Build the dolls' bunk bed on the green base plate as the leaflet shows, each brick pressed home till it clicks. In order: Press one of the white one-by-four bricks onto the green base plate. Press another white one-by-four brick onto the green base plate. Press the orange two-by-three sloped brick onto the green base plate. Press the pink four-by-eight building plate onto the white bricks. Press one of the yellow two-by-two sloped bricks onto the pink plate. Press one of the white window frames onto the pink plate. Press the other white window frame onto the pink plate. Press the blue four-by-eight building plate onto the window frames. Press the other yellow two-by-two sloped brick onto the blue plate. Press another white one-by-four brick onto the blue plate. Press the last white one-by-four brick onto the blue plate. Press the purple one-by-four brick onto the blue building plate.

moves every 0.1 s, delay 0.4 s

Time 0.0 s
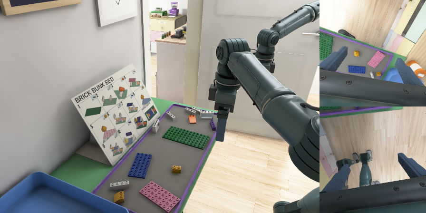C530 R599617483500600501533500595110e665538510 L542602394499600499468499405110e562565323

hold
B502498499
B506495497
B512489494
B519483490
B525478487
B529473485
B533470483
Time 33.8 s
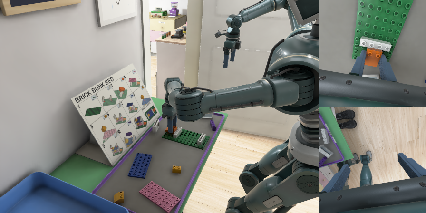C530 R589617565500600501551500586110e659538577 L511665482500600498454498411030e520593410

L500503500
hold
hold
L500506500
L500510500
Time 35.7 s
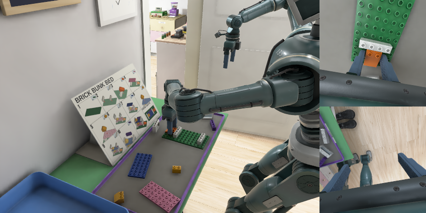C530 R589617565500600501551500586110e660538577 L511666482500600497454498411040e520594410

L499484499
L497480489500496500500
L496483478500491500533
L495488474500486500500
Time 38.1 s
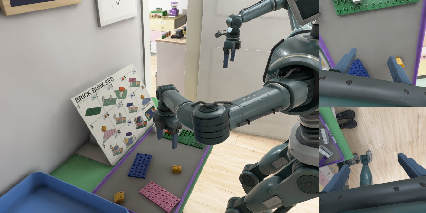C530 R589617565500600501551500586110e659538577 L504655444501600500571499430073e530587375

L497501482500481500500
L497501483500481500500
L497500483499481500500
L497500482499481500500
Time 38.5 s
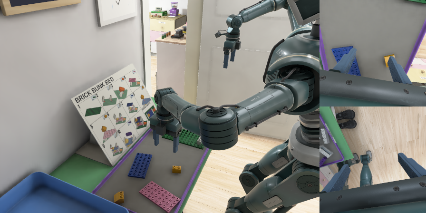C530 R589617565500600501551500586110e659538577 L503655437501600500588499453073e533587369

L496501482500481500500
L496501483500481500500
L497500483500481500500
L497500483500481500500
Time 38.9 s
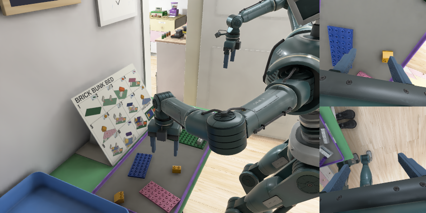C530 R589617565500600501551500586110e659538577 L501655429501600500598499480073e537586364

L497501483500481500500
L497502482500481500500
L497501482500481500500
L497501483500481500500
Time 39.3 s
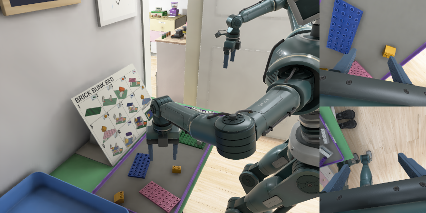C530 R589617565500600501551500586110e659538577 L500655422501600501600499508073e540585360

L497502483499481500500
L497502483499481500500
L497502482500481500500
L497502481500481501500
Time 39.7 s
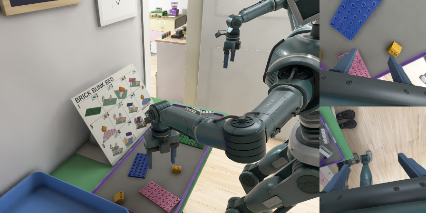C530 R589617565500600501551500586110e659538577 L498656414500600501593499536073e544585356

L496503479500481501500
L495505474500483500500
L495507471500486500500
L496510475499492500500
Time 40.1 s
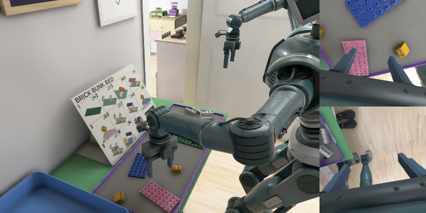C530 R589617565500600501551500586110e659538577 L497657407500600501579500561073e548584353

L498511483
L499507492500500500500
hold
hold
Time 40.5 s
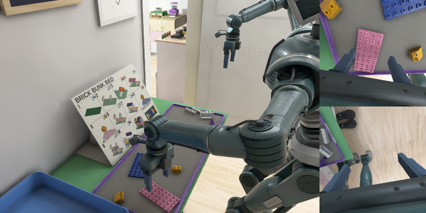C530 R589617565500600501551500586110e659538577 L495660396500600500565500576073e551583350

hold
L501507502
L502515502
L501518501
L500517500
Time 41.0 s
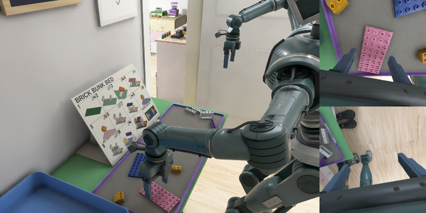C530 R589617565500600501551500586110e659538577 L495662394500600500565500576073e552583350

L500511500
hold
hold
L500499500500500500479
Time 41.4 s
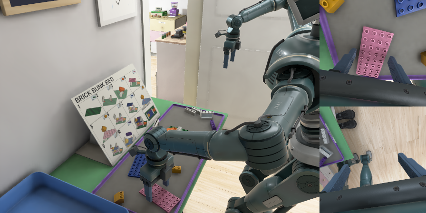C530 R589617565500600501551500586110e659538577 L495668394500600500565500576073e550584351

hold
hold
hold
hold
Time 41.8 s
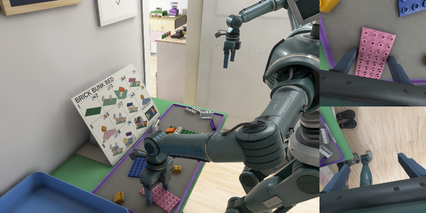C530 R589617565500600501551500586110e659538577 L495670394500600500565500576073e550584352

hold
L500493500
L501484503
L505479512
L509479523500499500500
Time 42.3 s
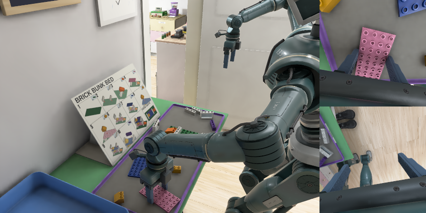C530 R589617565500600501551500586110e659538577 L495669394500600500565500576062e550584352

L513482535500497500500
L517485545500496500500e487501509
L520489551500495500500e481501514
L520492551500495499500
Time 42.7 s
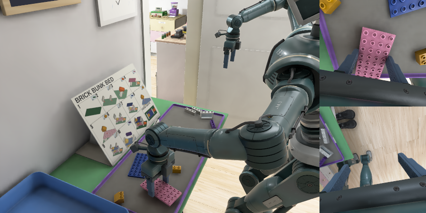C530 R589617565500600501551500586110e659538577 L497662399499600500565500576062e551583351

L520494550500495499500
L520496551500495500500
L520497552501495500500
L520498552501495500500
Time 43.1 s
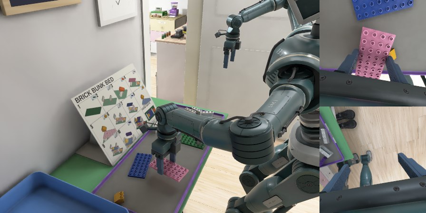C530 R589617565500600501551500586110e659538577 L505656419499600500559501581062e544584357

L520500551500495500500e475506536
L520501551500495500500e476506540
L520502551500496500500e478507544
L519503549500496500500e481506545
